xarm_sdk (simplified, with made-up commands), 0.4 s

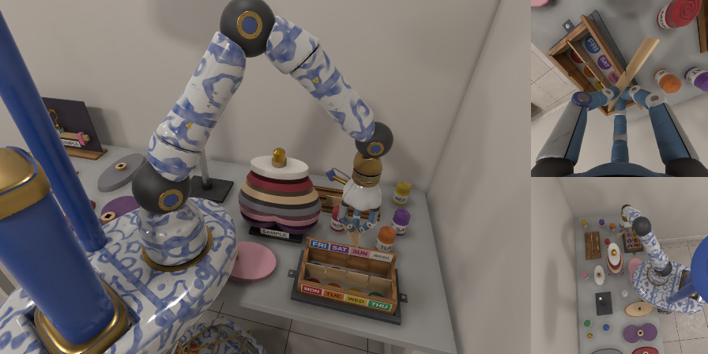R 383 -291 166, 1 0 -100, 79 -61 0, 0, tips 0 -9 146, 6 4 145, -4 4 146. Base. Camera -186 -475 740, 62 51 -60, 63 -78 -2
arm.set_servo_cartesian([382.8, -291.1, 166.5, 179.8, -0.4, 52.5])
arm.set_gripper_position(0)
arm.move_thumb(0.0, -8.7, 146.2)
arm.move_index(6.2, 4.3, 144.6)
arm.move_middle(-4.0, 4.1, 145.5)
base.move(0.0, 0.0, 0.0)

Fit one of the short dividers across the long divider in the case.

arm.set_servo_cartesian([308.2, -286.4, 159.2, 180.2, -0.3, 35.6])
arm.set_gripper_position(137)
arm.move_thumb(0.0, 14.8, 131.1)
arm.move_index(-18.4, -10.5, 123.9)
arm.move_middle(19.2, -11.8, 123.8)
base.move(-0.1, -0.1, 0.0)
